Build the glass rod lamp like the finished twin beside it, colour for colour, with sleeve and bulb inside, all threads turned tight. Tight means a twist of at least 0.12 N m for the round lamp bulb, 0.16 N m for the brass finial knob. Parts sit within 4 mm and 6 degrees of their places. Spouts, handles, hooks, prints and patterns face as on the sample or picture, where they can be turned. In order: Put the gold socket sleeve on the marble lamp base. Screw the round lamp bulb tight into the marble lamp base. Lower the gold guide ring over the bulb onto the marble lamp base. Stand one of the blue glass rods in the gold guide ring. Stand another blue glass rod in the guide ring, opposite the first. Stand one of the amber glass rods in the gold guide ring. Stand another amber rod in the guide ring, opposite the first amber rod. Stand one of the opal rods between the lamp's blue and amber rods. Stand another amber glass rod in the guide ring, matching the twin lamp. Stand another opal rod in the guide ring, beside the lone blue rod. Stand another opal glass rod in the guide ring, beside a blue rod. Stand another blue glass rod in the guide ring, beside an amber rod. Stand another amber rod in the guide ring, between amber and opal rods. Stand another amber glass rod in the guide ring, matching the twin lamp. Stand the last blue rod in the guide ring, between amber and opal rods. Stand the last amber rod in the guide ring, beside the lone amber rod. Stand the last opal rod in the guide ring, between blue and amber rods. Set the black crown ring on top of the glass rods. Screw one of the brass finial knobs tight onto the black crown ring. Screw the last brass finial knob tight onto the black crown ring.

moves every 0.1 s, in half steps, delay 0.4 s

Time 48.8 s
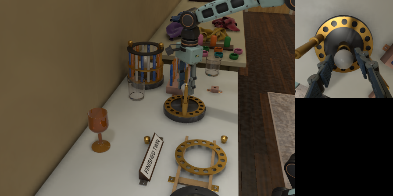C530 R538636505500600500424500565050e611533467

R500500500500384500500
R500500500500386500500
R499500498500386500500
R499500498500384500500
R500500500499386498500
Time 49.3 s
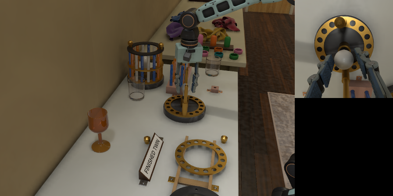C530 R538636505500600500404500472050e613532474

R500500500499386498500
R501502502500384500500
R500500500500384500500
R500498500500386500500
R500500500499386498500
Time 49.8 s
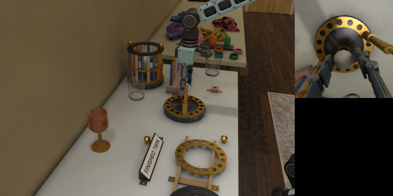C530 R538636505500600500479500402050e615531481

R500500500499386498500
R500502500500386500500
R500500500498386501500
R500500500498384501500
R500500500500386500500
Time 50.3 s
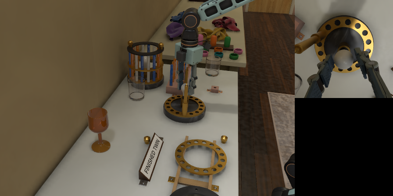C530 R538636505500600500584499445050e618532489

R502500499500386500500e504506519
R500500500500384500500
R500502500500394500500
R500502500500434500500
R500500500500476500500
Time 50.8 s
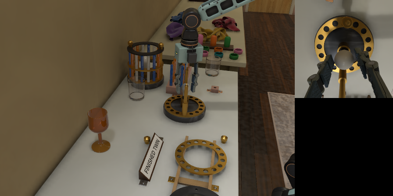C530 R538636505500600499592500539050e620534496

hold
hold
R500500500500502500487
hold
R500500500500500500500
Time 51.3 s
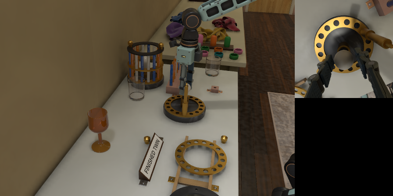C530 R538636505500600499552501585050e620535499

hold
R500500500500508500500
R500500500500548500497
R500500500500592500500
R499500498500612500496
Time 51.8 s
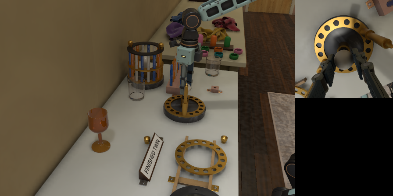C530 R538636505500600499553501585038e620535499

R499500498500614500509
R500500500500614500500
R500500500500614500500
R500500500500616500500
R500500500502616499500
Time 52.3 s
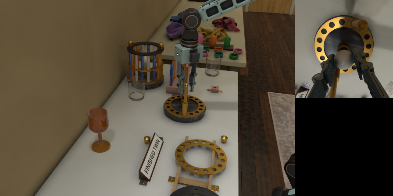C530 R538636505500600499599500512037e619533494

R500500500502616499500
R500500500500614500500
R500500500500614500500
R500500500500616500500
R500500500500614500500
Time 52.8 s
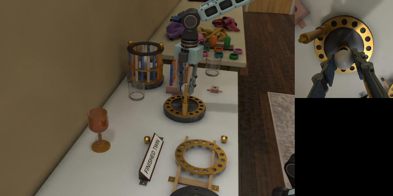C530 R538636505500600499557499418038e617532487

R500500500500616500500
R500500500500616500500
R500500500500614500500
R500500500500614500500
R500500500500616500500
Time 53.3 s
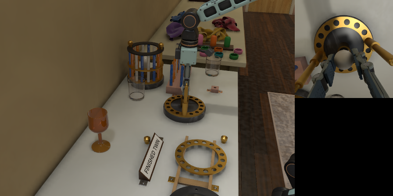C530 R538636505500600499454499411038e615531480

R500500500500616500500
R500500500502614499500
R500500500502614499500
R500500500500616500500
R500500500500614500500
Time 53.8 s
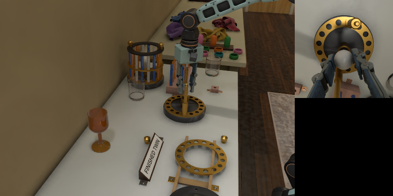C530 R538637505500600499400500499038e612532473

R500500500502616499500
R500500500502616499500e488514468
R500500500500608500500
R500498500500566500500
R500498500500524500500
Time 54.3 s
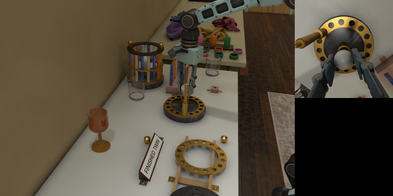C530 R538637505500600499453501588038e610535466

hold
hold
hold
hold
hold
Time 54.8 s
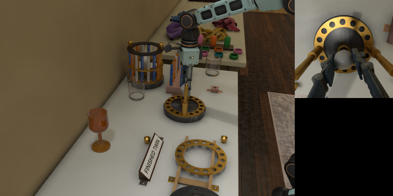C530 R538637505500600499492501600038e609537462

hold
R500496500
hold
hold
R500496500500500500512
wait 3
R500502500500474500500
R500502500500428500500
R500500500500396500500
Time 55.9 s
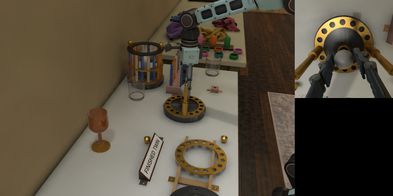C530 R538636505500600499492501600050e609536462

R500500500500386500500
R500500500500384500500
R500500500500384500500
R500500500500384500500
R500500500500386500500
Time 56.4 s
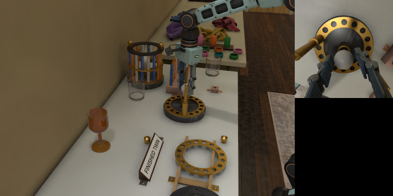C530 R538636505500600499424500565050e610534466

R500500500500384500500
R500500500499386498500
R502500499499386498500e505500520
R500500500500386500500
R500500500500384500500
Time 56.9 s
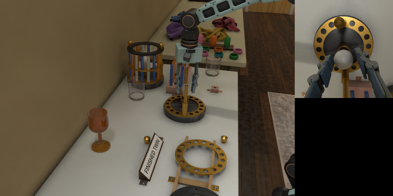C530 R538636505500600500404500473050e613532474

R500500500500384500500
R500500500500386500500
R500500500500386500500
R500500500499384498500
R500500500499384498500
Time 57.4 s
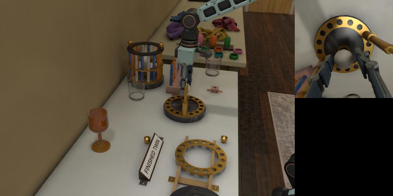C530 R538636505500600500480500402050e615531480

R500500500500386500500
R500500500500386500500
R500500500500384500500
R500502500500386500500
R500500500500386500500
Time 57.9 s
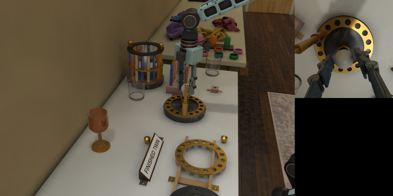C530 R538636505500600499577500436050e617532488

R500500500500384500500
R500500500499384498500
R502502499499386498500
R500500500498410501500
R500498500500458500500
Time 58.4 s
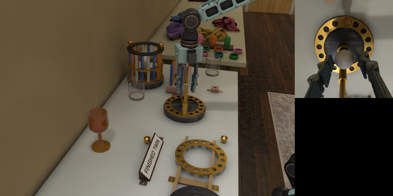C530 R538636505500600500592500538050e619533495

R500500500500490500500
hold
hold
hold
hold
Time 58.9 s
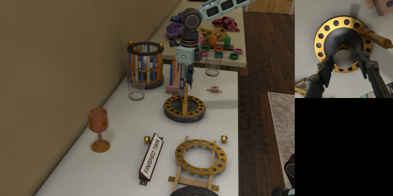C530 R538636505500600499552501585050e620535499

R500502500
hold
hold
hold
R500500500500500500487
hold
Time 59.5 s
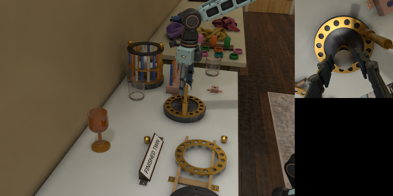C530 R538636505500600499553501585050e620535499

hold
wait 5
R500500500500526500497
R500500500500572500500
R500500500500604500496
R500500500500614500509
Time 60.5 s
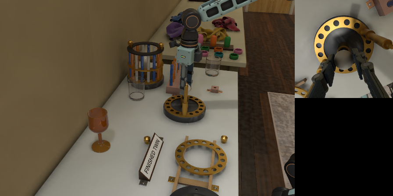C530 R538636505500600499553501585038e620535499

R500500500500616500500
R500500500500614500500
R500500500500614500500
R500500500502616499500
R500500500502616499500
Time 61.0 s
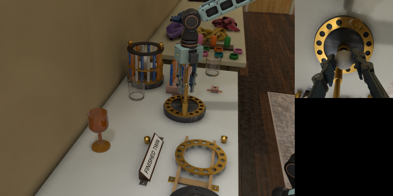C530 R538636505500600499600500501038e619533494

R500500500500616500500
R500500500500616500500
R500500500500616500500
R500500500500614500500
R500500500502614499500
